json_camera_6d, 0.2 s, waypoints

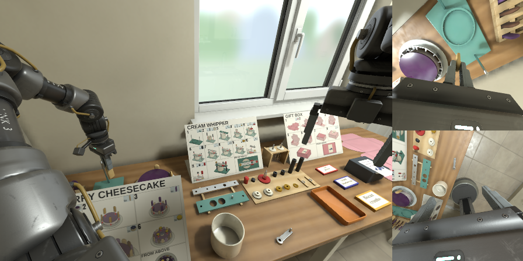R 306 37 332, 0 88 47, 77 30 -57, 110. L -374 151 662, 0 88 47, -86 -24 45, 11. Base. Camera 1358, 0 -88 -47
{"right": {"position": [0.306, 0.037, 0.332], "rotation": [0.642, -0.364, 0.675, 0.766, 0.304, -0.566], "gripper": 0.110}, "left": {"position": [-0.374, 0.151, 0.662], "rotation": [-0.515, 0.403, -0.756, -0.857, -0.243, 0.454], "gripper": 0.011}, "base": [0.000, 0.000, 0.000]}

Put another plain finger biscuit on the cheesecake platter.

{"right": {"position": [0.306, 0.037, 0.332], "rotation": [0.642, -0.363, 0.675, 0.766, 0.305, -0.566], "gripper": 0.110}, "left": {"position": [-0.326, 0.141, 0.683], "rotation": [-0.363, 0.439, -0.822, -0.932, -0.167, 0.322], "gripper": 0.010}, "base": [0.000, 0.000, 0.000]}
